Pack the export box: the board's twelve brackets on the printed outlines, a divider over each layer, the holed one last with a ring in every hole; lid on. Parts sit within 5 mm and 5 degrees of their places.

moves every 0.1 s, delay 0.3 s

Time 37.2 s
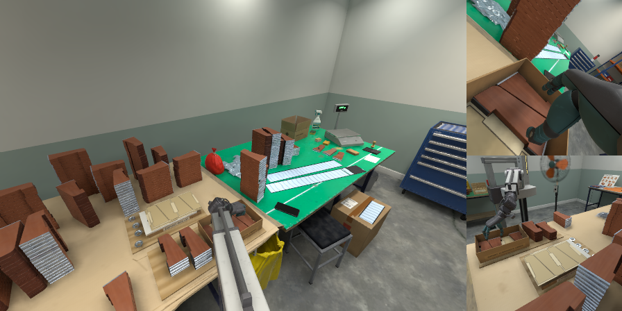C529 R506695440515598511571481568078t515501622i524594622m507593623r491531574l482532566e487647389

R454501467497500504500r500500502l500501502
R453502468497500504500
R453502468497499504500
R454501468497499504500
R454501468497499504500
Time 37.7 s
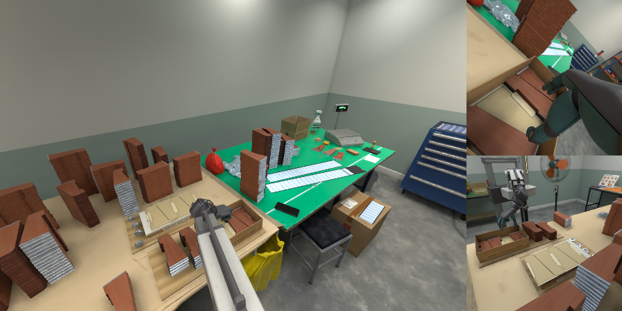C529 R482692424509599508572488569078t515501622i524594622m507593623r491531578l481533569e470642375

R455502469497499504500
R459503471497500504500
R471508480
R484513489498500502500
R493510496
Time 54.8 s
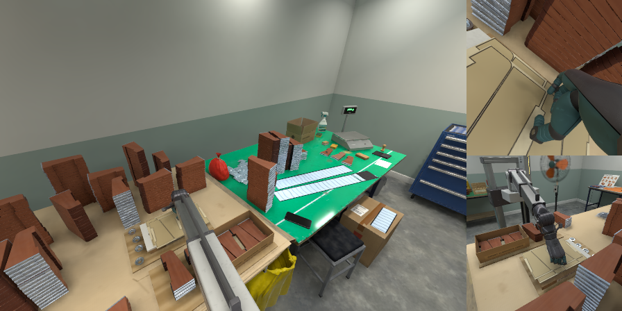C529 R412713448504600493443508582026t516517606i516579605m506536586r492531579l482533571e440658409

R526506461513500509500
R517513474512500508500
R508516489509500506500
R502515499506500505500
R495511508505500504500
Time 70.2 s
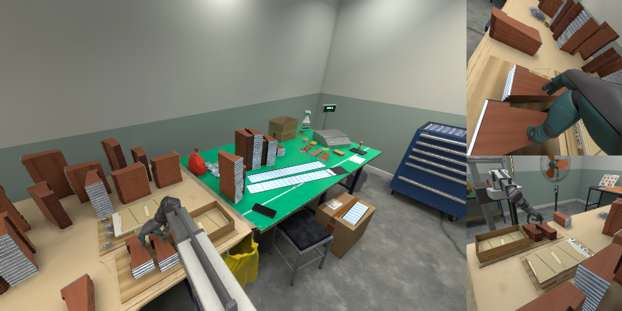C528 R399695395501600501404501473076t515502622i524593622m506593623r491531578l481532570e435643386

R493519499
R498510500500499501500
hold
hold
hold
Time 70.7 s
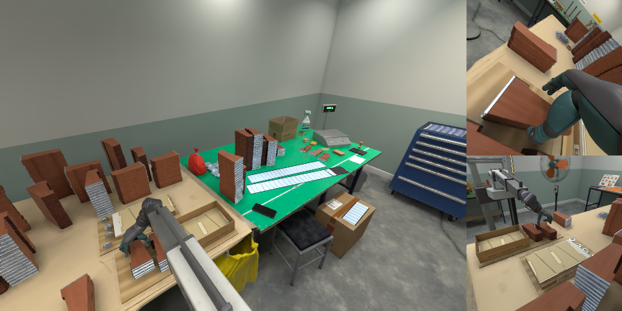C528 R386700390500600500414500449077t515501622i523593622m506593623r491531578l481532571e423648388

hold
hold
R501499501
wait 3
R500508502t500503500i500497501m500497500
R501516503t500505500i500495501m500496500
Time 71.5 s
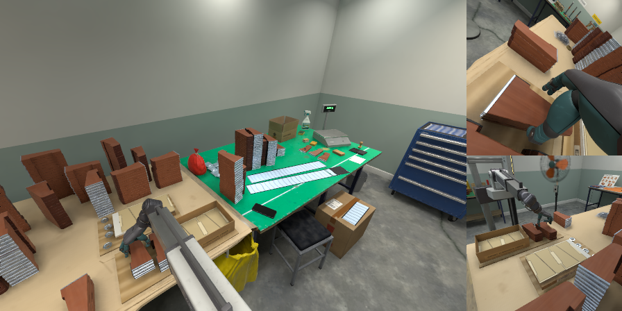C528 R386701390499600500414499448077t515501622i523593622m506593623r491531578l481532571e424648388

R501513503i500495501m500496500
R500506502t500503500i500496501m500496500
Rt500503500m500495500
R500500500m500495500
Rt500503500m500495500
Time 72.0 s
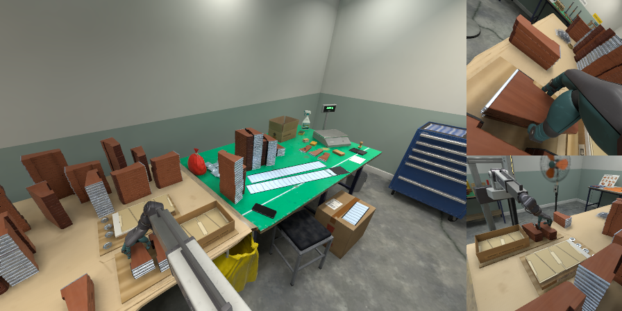C528 R386705391499600500414499448068t515506622i523588623m506589623r491531578l481532571e424652389

Rt500498500m500500499
hold
Rt500507500i500501500m500496500r500500499
Rt501521498i500495501m500489499r500499496l501500497
Rt502532494i499488500m500484497l502499496
Rt502532493i499486500m500481496r500499496
Rt502532493i499486500m500480496r500499496l502500496
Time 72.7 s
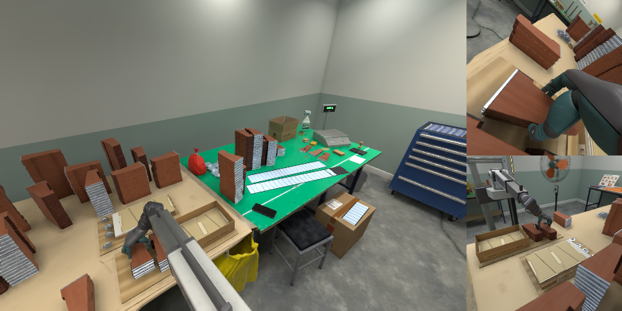C528 R386706391499600500414499448065t515507622i523587623m506585623r491531578l481532571e424652389

R500498501r500499496l502500496
R500494501r500499496l501500496
R500485501499500500500r500499496l501499496
R502476501
R513472507t501531492r500499496l500500497
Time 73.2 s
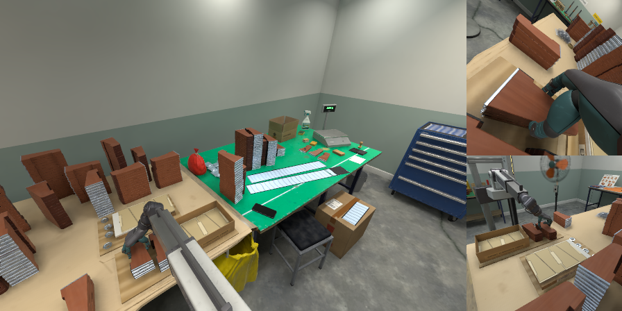C528 R386705391499600500414499448060t516510623i523585623m506585623r492530572l483531563e424652389

R525475514
R538486520r500500496l500501498
R546496525
R550501527r500500497
R550502527500499499500
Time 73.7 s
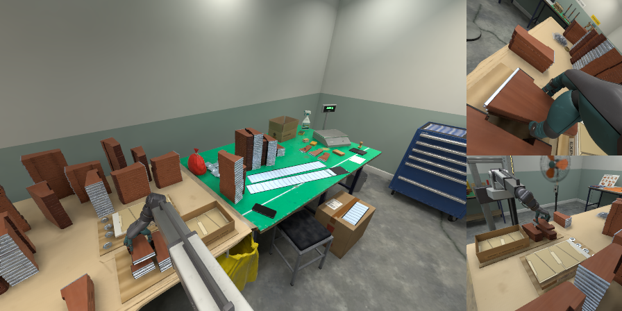C528 R392694394499600500414499448060t516510622i523585623m506584623r492528568l483530559e429643392

R550502527r500500497l501500500
R550501527
R549501526
R545502524
R533505518
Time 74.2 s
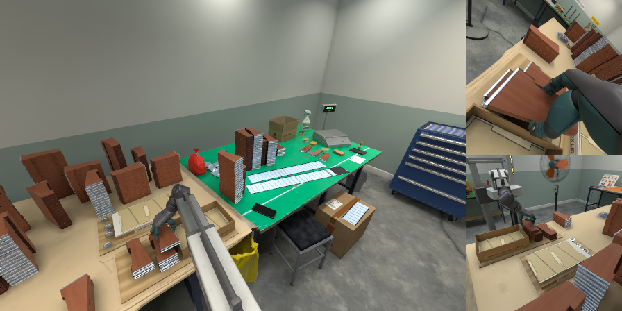C528 R418693408499600499415499448060t516511622i523585623m506585623r492528565l483531557e451642403

R520507512
R509505506
hold
hold
hold
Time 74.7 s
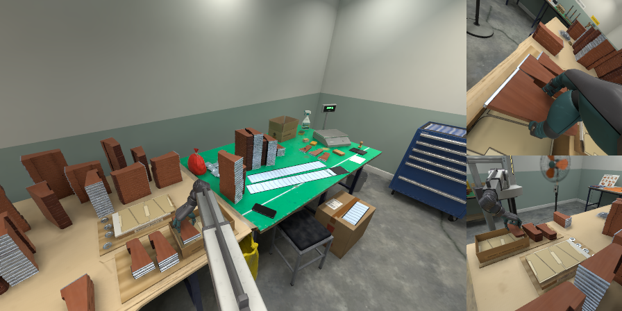C528 R439696419499600499415499448060t516511622i523585623m506585623r492528564l483531556e468644413

hold
hold
R499500500
hold
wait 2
R499503501501498501500t500531492i500486500
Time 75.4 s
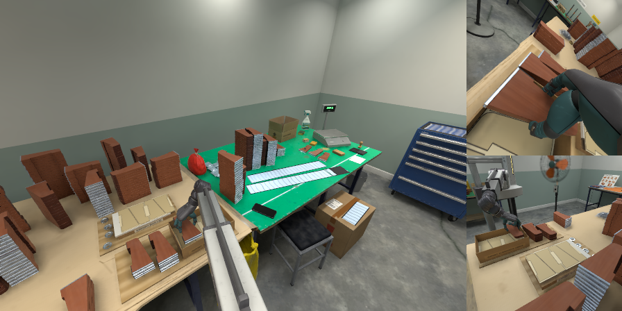C528 R439696419500600500415500447060t516511622i523585623m506585623r492528564l483531556e468644413

R499509501502496502500
R499522501
R500533501
R500532501
R500526500
R500514500
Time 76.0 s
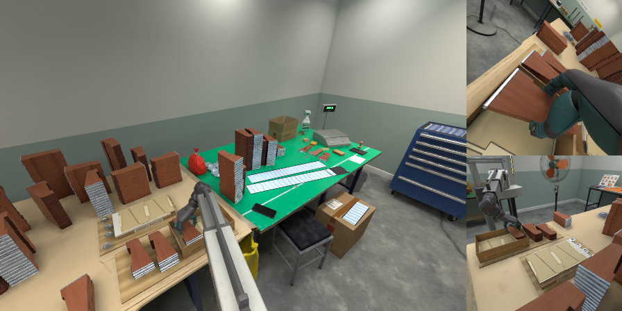C528 R439701420498600501417499444060t515511622i524585623m507585623r492528564l483531556e468649414

hold
hold
R499500500t501524495i499490500m499484497
Rt500508499i500497500m500495499r500500499
Rt500499500i500501500m500501500r499500500l501500500
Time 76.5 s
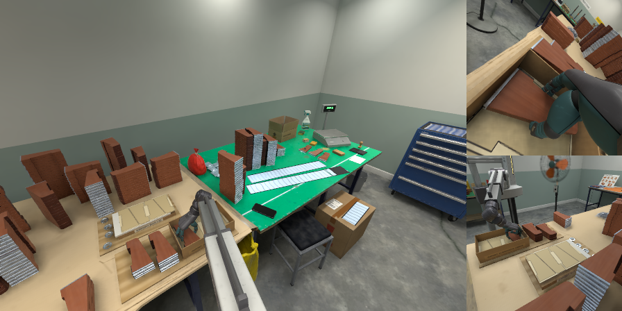C528 R439713420498600501417499445060t515511622i524585623m507585623r492528564l483531556e468658414

Rr499500500l499500500
Rt500499500r500500499l499500500
Ri500501500m500501500r501500500l500500501
Rt500498500i500503500m500503500l501500500
hold
R500500501500500501500i500501500m500501500l501500501
R501499502498500504500t500499500r499501506l500499505
R502497502495500507500i500499500l499500509
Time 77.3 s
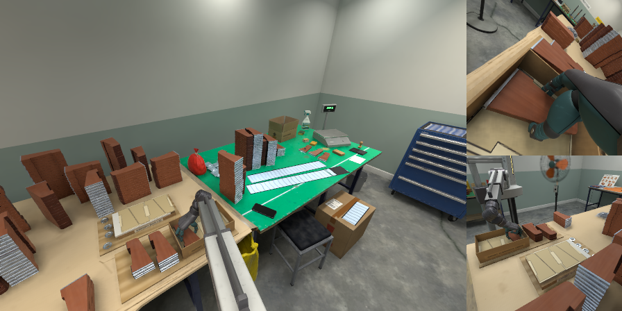C528 R439713420498600501417499445067t515507622i524589623m507589623r493528565l483531556e468658414

R502496503493500510500l499500507
R502496504491501512500r500501503
R502496505490501513500r500501503l500501502
R502496505490501513500r500501503l500501502
R503496504491501513500r499501503l500501502
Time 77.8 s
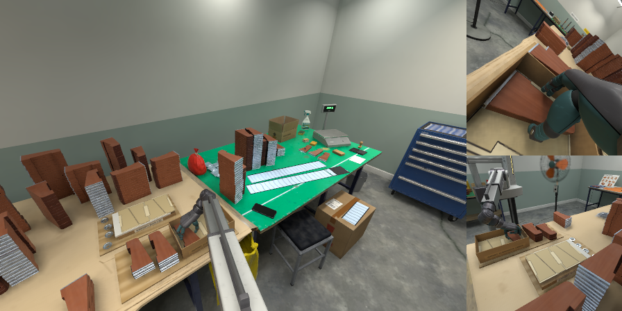C528 R439711421483598492418481446068t515506622i524589623m507589623r492530572l482530564e475662419

R502496504491501513500r499501504l500501505
R502497504491500512500l500501505
R501498503493500510500
R498499500495501506500
R494500496497500503500
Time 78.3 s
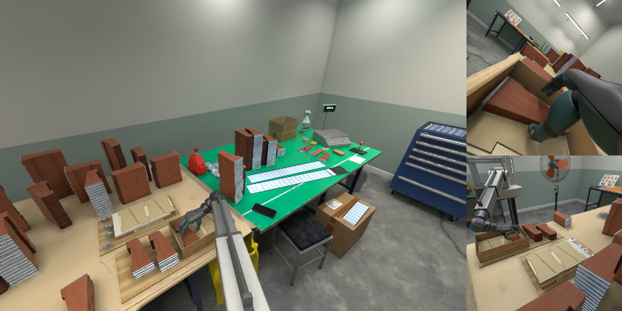C528 R440708422462590477424456452068t515506622i524589623m507589623r491531577l482532568e482669425

R492500495
R491500495
R491500494t500501499
R492500494
Rt500502500
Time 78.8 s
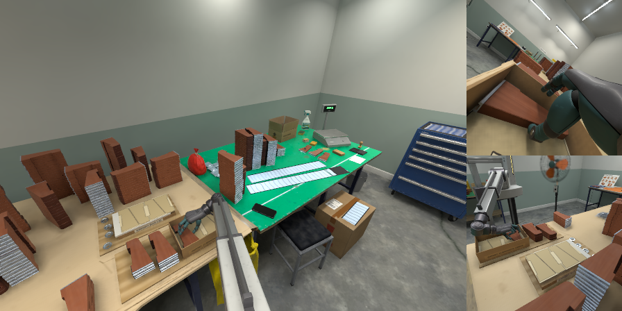C528 R437708420455584471428446455069t515505622i524589623m507589623r491531579l482532570e482674427

hold
hold
hold
R501490501504501494500t500499500i500502500m500502500
R501479502508500488500t500496500i500505499m500505500
R499471500511500483500
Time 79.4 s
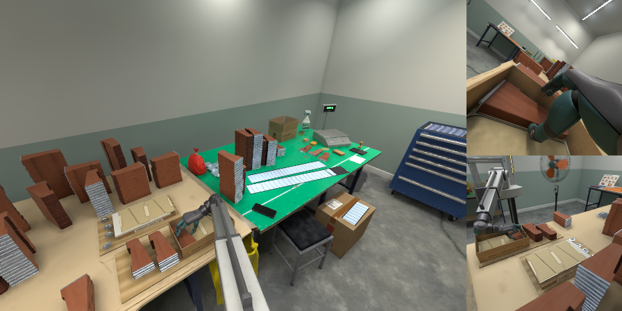C528 R435708419455585471428447455068t515506622i524589623m507589623r491531579l482532570e480674425

R493469497512500480500t500497500
R476478486510500484500
R459489477507500489500
R452496473505500493500
R451499472504500495500
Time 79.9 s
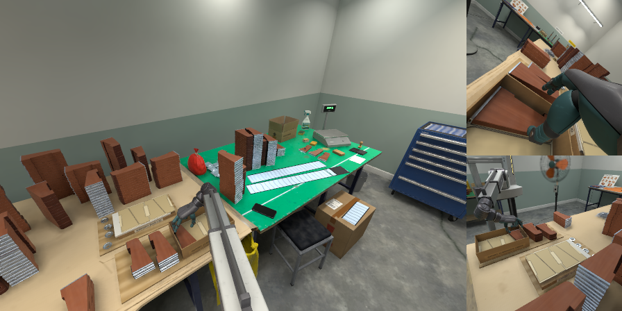C528 R432695417481598488417478448077t515502622i524593622m507594623r491531579l482532570e469649417

R451501471503501495500
R451501471502501496500
R451500472502500496500
R452501473503500496500
R458510476503501497500
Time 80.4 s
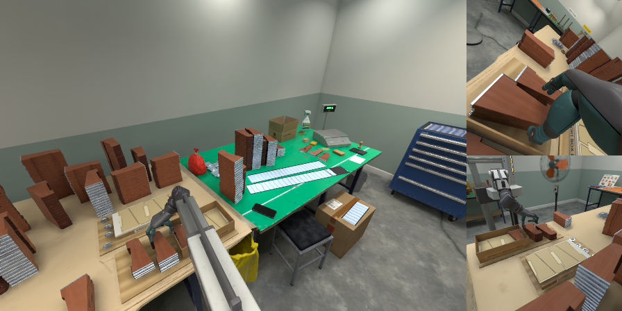C528 R406694401494600496415492448077t515502622i524594622m507594623r491531579l482532570e443644400

R467518481502501498500
R482523490
R495524497500500500500
R501515500
hold
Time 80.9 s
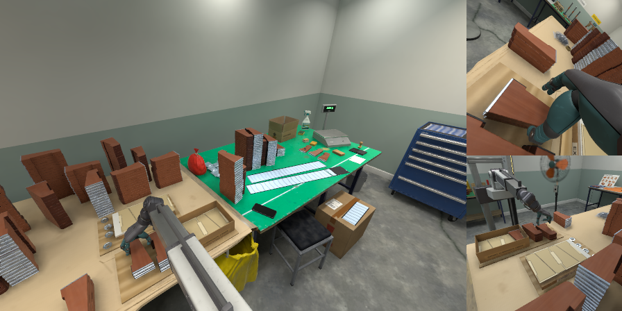C528 R386701390500600500414500448077t515502622i524594622m507594623r491531579l482532570e424648388

R500500501
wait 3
R501500501
hold
R501500501
hold
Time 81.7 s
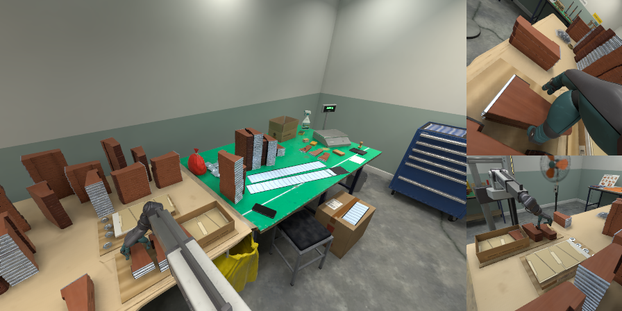C528 R386705390499600500414499448077t515502622i524594622m507594623r491531579l482532570e424652388

hold
hold
R499509501t500504500i500497501m500497500
R499516501t500505500i500495501m500495500
R499513502t500505500i500495501
R500506501i500495501m500495500
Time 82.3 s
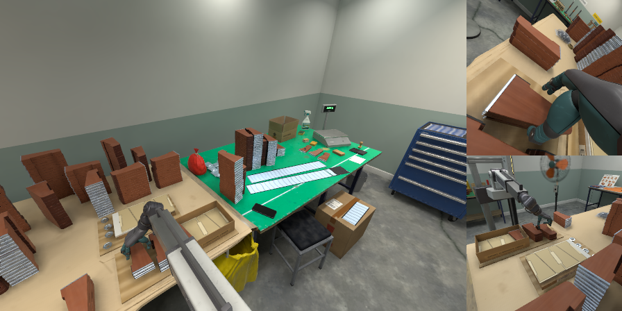C528 R386705390499600500414499448077t515502622i524593622m507594623r491531579l482532570e424652388

Rt500502500m500495500
Rt500502500m500495500
Rt500497500i500503500m500495500
Rt500505500i499501500m499497500
Rt501519498i499494500m499492498r500499496l501500497
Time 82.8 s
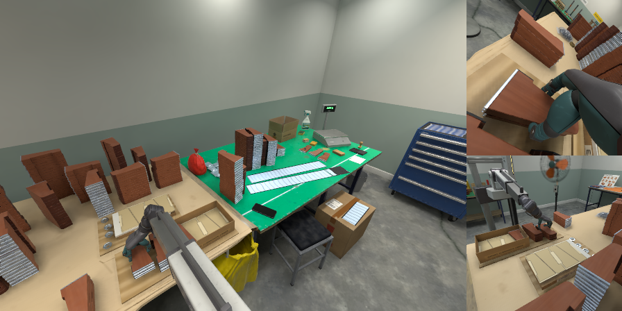C528 R386710391499600500414499448064t515507622i524587623m507586623r491531579l482532570e423656389

Rt502532495i499486501m499487498l502499496
Rt502531494i499487501m500483497r500499496
Rt502531493i499484500m500481496r500499496l502499496
Rm500481496r500499496l501499496
Ri499485500r500499496l501499496
R500498501t501532492r500499496l501500496
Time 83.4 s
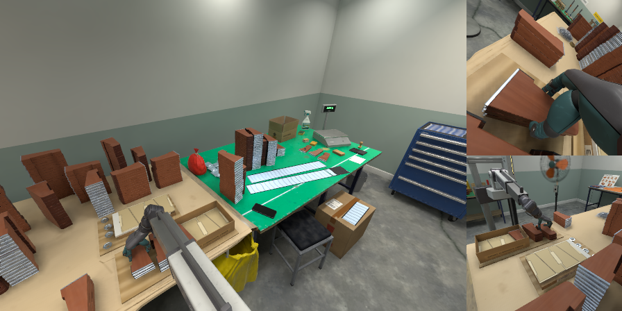C528 R386710391499600500414499448060t515510622i523586623m506585623r491530575l483531566e423656389

R500494501r500499496
R500484501r500499496l500500498
R500474501r500499496l500500498
R503464502500503500500
R508461505500508500500r500500496l500501499
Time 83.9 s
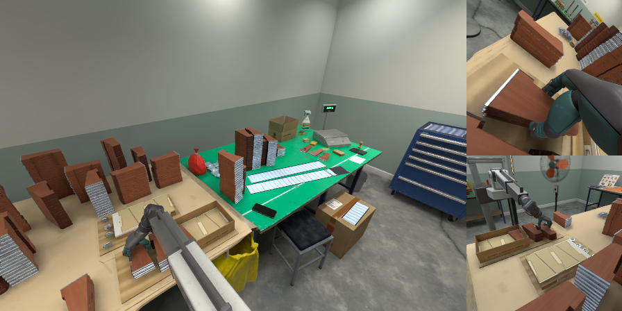C528 R386709391500600500414500448060t515511622i523585623m506585623r491529570l484530560e423655389

R516474511500516500500
R523491517500524500500
R526500519500528500500
R527501519500528500500r500501497l501500500
R527501519500528500500
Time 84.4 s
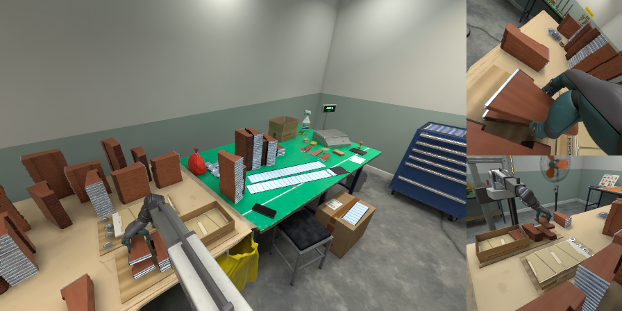C528 R390693393500600500408500460060t515511622i523585623m506585623r492528566l483531557e429641388

R527500519500528500500
R527500519500528500500
R527500519501528500500
R527501519501528499500
R527501519501528499500
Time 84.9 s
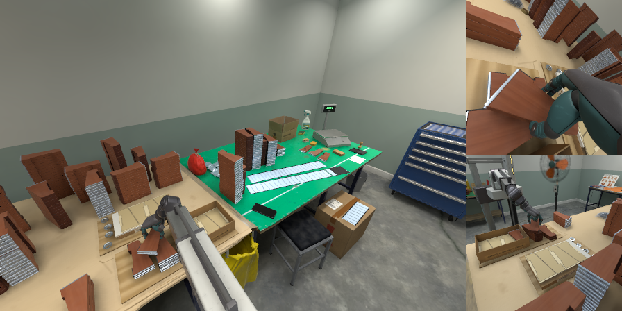C528 R404693403499600499401499512060t515511622i523585623m506585623r492529564l483531556e446641383

R526500519501528499500
R526500519500528500500
R526501519500528500500
R527501519501528499500
R527500519501528499500
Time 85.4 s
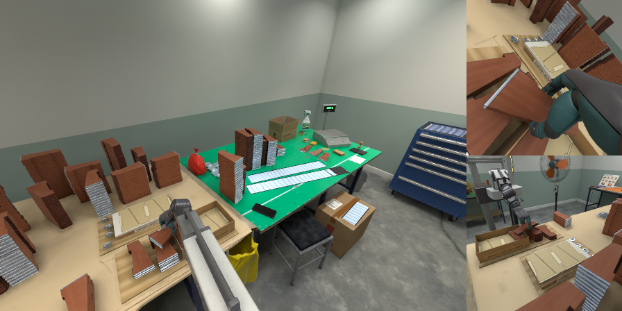C528 R419693413499600500421499561060t515511622i523585623m506585623r492529564l483531556e456641378

R526500519501528499500
R526501519500528499500
R526501519500528499500
R526501519500529499500
R527501519500529499500
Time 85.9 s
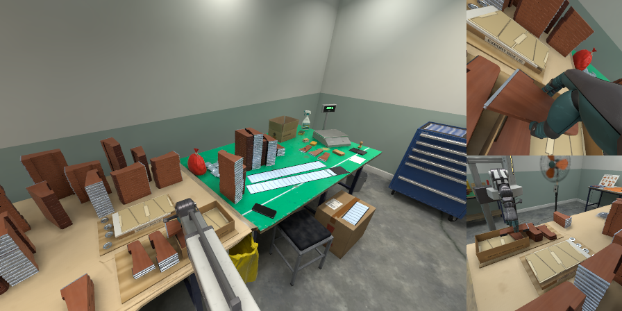C528 R435693425498600500468499595060t515511622i523585623m506585623r492529564l483531556e460641378

R527501520501528498500
R526500520501528498500
R526500519500528499500
R526501519500528499500
R526501519500528499500
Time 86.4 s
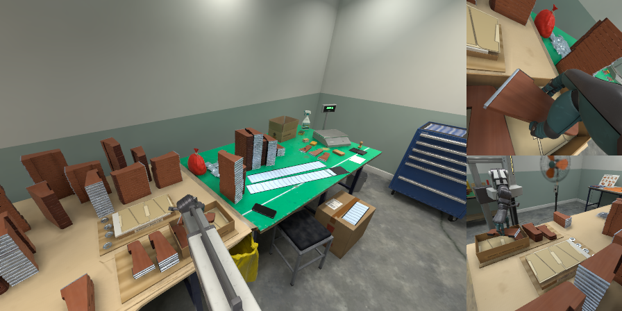C528 R450694435499600501521499598060t515511622i523585623m506585623r492529564l483531556e459642385

R526501519500528499500
R526500519500528499500
R524501518500526499500
R518504514499519499500
R511507509499512499500
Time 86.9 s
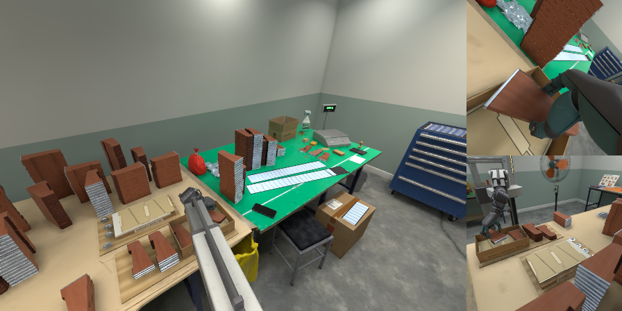C528 R463694444499600501564500577060t515511622i523585623m506585623r492529564l483531556e459642396

R505505504500506499500
hold
hold
hold
Rt500531492
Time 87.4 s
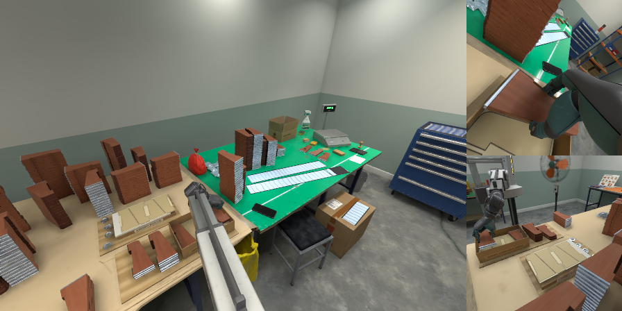C528 R472696450500600501585499553060t515511622i523585623m506585623r492529564l483531556e459644408

R499500500
hold
hold
hold
R499503499
R499509499
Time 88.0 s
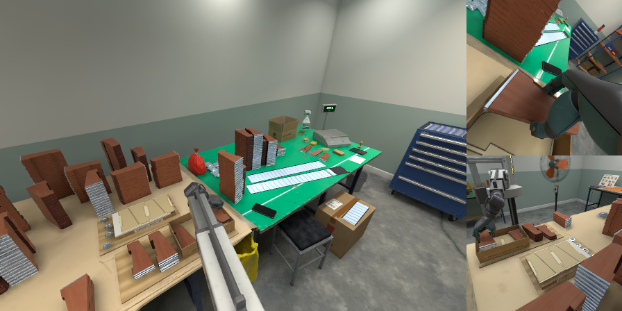C528 R472696450500600501584499553060t514511622i523585623m506585623r492529564l483531556e459645408

R499521499
R499532500
R499532500t502531492
R500526500
R500514500
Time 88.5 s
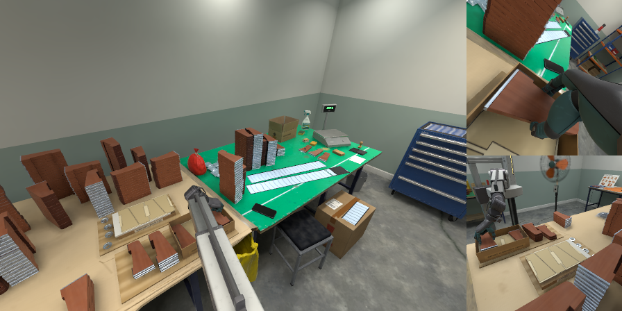C528 R472705449500600501584499553060t514511622i523585623m506585623r492529564l483531556e459652408

hold
R500500500
hold
Rt502524495i499489500m500486497r500500499
Rt501508499i500496500m500495499
Rt500499500i500501500m500501500r499500500l499500500
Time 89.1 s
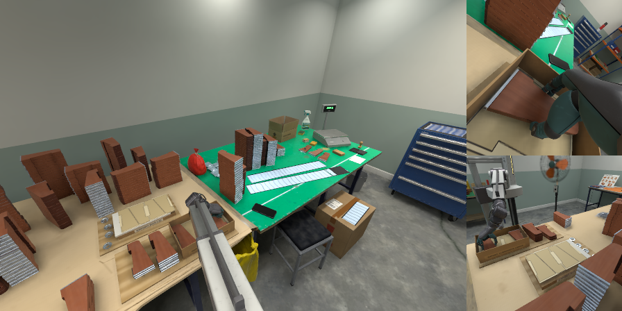C528 R472713449500600501584499553060t514511622i523586623m506585623r492529564l483531556e459658408

Rr499500500l499500500
Rt500499500r500500499l501500500
Ri499500500m500501500r501500500l501500500
R499500500501500500500t500499500i500502500m500502500
R499499500503500497500t500499500
R498498499504500493500
R497497497506500489500t500499500r499500501l500500502
R498496496508500487500r499501506
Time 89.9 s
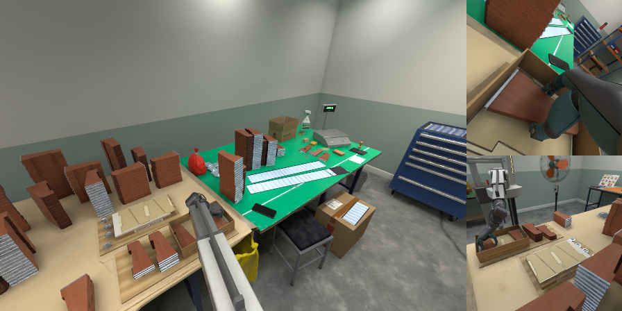C528 R472713449500600502585499553065t514508622i523588623m506588623r492529564l483531556e459659408

R498496496509501486500t501499500r499501507l500500506
R497496497509501486500t501500500i500499500r500500504l500501510
R497496497508500486500r500501507l499501508
R497496497508500486500r500502506
R497497498508500488500r500501503l500501502
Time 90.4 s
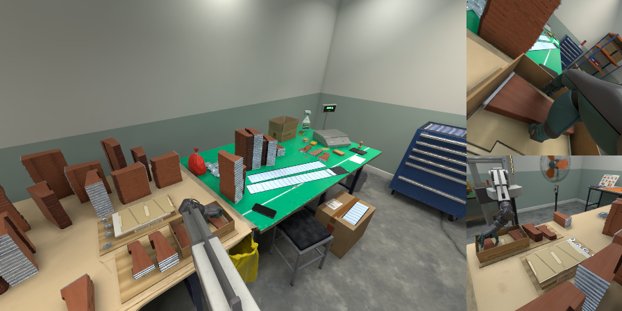C528 R471710448523596516582472551068t514506622i523589623m506589623r491530571l483531560e449665400

R498498499506500490500r500501502l500501505
R502499501504500493500
R505500503502500496500l500500502
R508500505l500500501
R508500506
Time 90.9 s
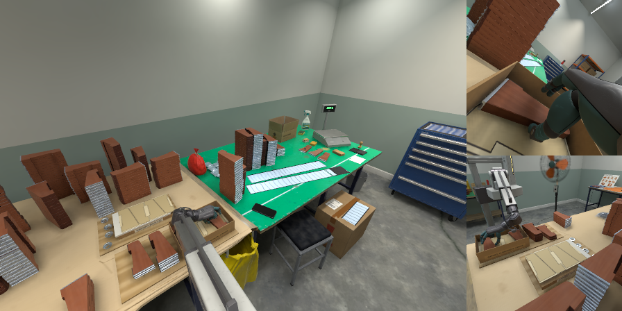C528 R471708447543586528573448545067t514506622i523588623m506589623r492531577l482532569e443673396

R508500507
R507500506t501501500
R504501503
hold
R500500501t501502499
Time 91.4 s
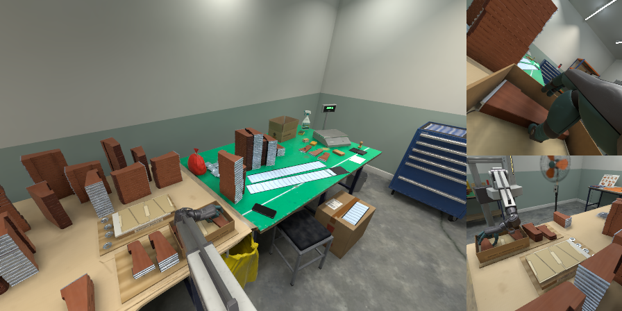C528 R475708450545584529572446545068t514506622i523588623m506589623r492531578l482532570e446674398

hold
hold
R500500500t500501500
R499494500498500503500t500496500i500504499m500504500
R498485499494500509500t500494500i500505499m500505500
R494475496491500515500
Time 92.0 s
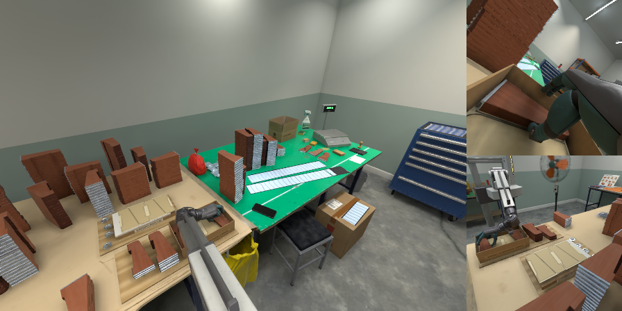C528 R476708450545584529572446545067t515507621i523588623m506589623r492531578l482532570e446674399

R488468491488500519500t500498500
R478472483488498518500
R466484474492496512500
R458494468495496507500
R455499465496495504500
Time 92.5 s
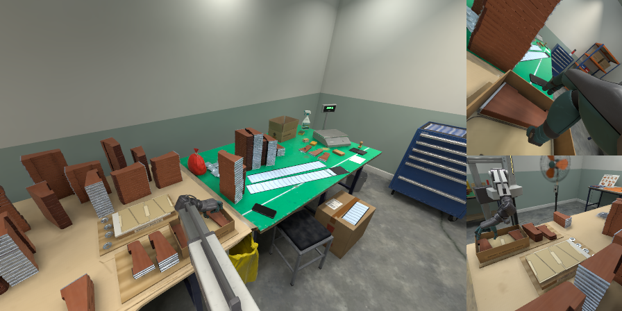C528 R471697447523596516581472551077t515501622i523593622m506593623r492532578l482532570e450656400

R455500465497495504500
R456501465497495504500
R456501465497495503500
R455501465497495503500
R455501465497496504500
